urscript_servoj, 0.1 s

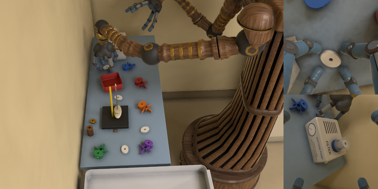R joints 80 23 -55 124 69 -88 46, 646 -329 199, 63 59 -50, 73 -66 15, 195, tips 0 -110 179, 109 0 179, 0 109 179, -109 0 179. L joints 1 73 -82 49 72 -85 -2, 819 -72 18, 0 0 -100, -64 77 0, 59, tips 0 40 179, 39 0 179, 0 -39 179, -38 0 179. Torso joints 352. Base. Camera 413 1451 1328, 9 -70 -71, -99 -12 0
servoj([1.3960, 0.4091, -0.9567, 2.1654, 1.2062, -1.5294, 0.8075]) # right
rq_move(0) # right
set_thumb([0.000, -0.110, 0.179]) # right
set_index([0.109, 0.000, 0.179]) # right
set_middle([0.000, 0.109, 0.179]) # right
set_ring([-0.109, 0.000, 0.179]) # right
servoj([0.0179, 1.2739, -1.4321, 0.8589, 1.2574, -1.4757, -0.0374]) # left
rq_move(178) # left
set_thumb([0.000, 0.040, 0.179]) # left
set_index([0.039, 0.000, 0.179]) # left
set_middle([0.000, -0.039, 0.179]) # left
set_ring([-0.038, 0.000, 0.179]) # left
set_torso([0.352])
set_base([0.000, 0.000, 0.0000])

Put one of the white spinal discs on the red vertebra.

servoj([1.3957, 0.4094, -0.9566, 2.1645, 1.2062, -1.5290, 0.8074]) # right
servoj([0.0152, 1.2688, -1.4320, 0.8526, 1.2558, -1.4708, -0.0407]) # left
rq_move(181) # left
set_thumb([0.000, 0.038, 0.179]) # left
set_index([0.037, 0.000, 0.179]) # left
set_middle([0.000, -0.037, 0.179]) # left
set_ring([-0.037, 0.000, 0.179]) # left
set_base([0.000, 0.000, -0.0002])
